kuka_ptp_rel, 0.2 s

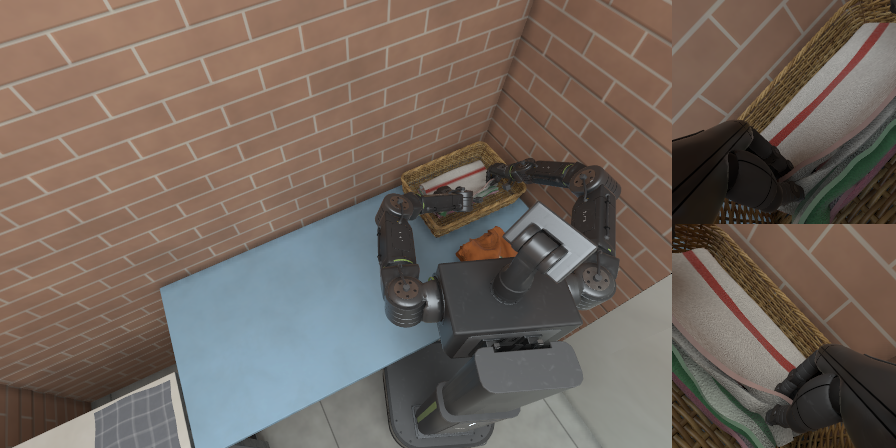R joints 95 30 -147 63 10 10 108, 660 -246 81, 7 5 -100, 87 48 8, 2, tips 12 29 106, 18 44 106, 4 44 107, -10 39 102, -24 40 91. L joints 77 1 -110 72 39 -71 103, 584 -49 81, 8 2 -100, -97 -21 -8, 3, tips 14 -28 106, 18 -44 106, 5 -44 107, -11 -38 102, -23 -40 91. Torso joints 780. Base. Camera -240 329 1328, 53 3 -85, -6 -100 -7

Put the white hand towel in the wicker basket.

R: PTP_REL {A1 0.13, A2 0.28, A3 0.04, A4 0.50, A5 -0.05, A6 -0.25, A7 -0.16}
R: GRIP(0.0)
R: SET_thumb({thumb_x -1.8, thumb_y -11.0, thumb_z 6.7})
R: SET_index({index_x 0.9, index_y 8.5, index_z 3.9})
R: SET_middle({middle_x -0.8, middle_y 7.0, middle_z 2.5})
R: SET_ring({ring_x -0.2, ring_y 4.5, ring_z 0.1})
R: SET_little({little_x -1.1, little_y 4.6, little_z 1.5})
L: PTP_REL {A1 0.00, A2 0.02, A3 0.01, A4 0.16, A5 -0.03, A6 -0.11, A7 0.09}
L: GRIP(0.0)
L: SET_thumb({thumb_x -1.4, thumb_y 10.0, thumb_z 4.8})
L: SET_index({index_x 0.9, index_y -8.3, index_z 3.3})
L: SET_middle({middle_x -0.3, middle_y -6.6, middle_z 2.2})
L: SET_ring({ring_x -0.5, ring_y -6.2, ring_z 1.1})
L: SET_little({little_x -1.5, little_y -5.5, little_z 1.5})
